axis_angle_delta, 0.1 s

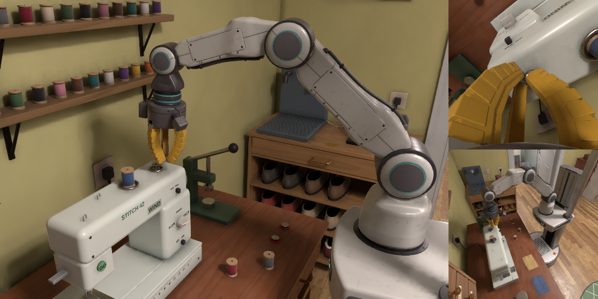R 586 37 314, 7 0 -100, 45 89 4, 5. Camera 158 804 702, 31 -87 -38, -94 -34 1

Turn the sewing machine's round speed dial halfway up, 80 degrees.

position: -2.6 0.4 -0.6; rotation: 0.06 -1.00 0.00 3.6; gripper: 2.7
